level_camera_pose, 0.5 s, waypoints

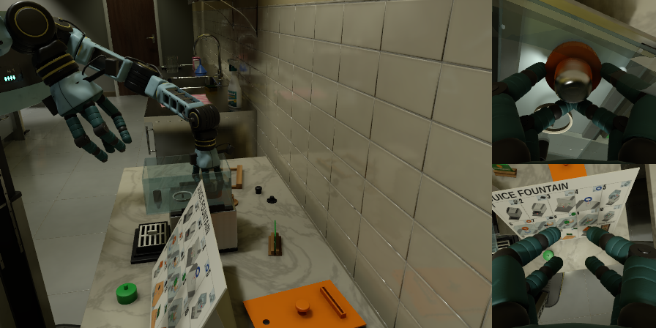R -237 215 625, 46 89 2, 5 0 -100, 25, tips 19 -21 131, 19 20 131, -19 21 131, -19 -21 131. L -121 490 1008, -1 100 0, 51 0 -86, 50, tips 19 32 131, 19 -34 131, -19 -6 124, -19 5 124. Base. Camera 1423, 0 38 93, 100 1 0
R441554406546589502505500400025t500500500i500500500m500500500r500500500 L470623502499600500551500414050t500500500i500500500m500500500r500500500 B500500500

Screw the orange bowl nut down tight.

Rr500499500 L469623503500600500526500403035t500478495i501531491m500499501r500500501
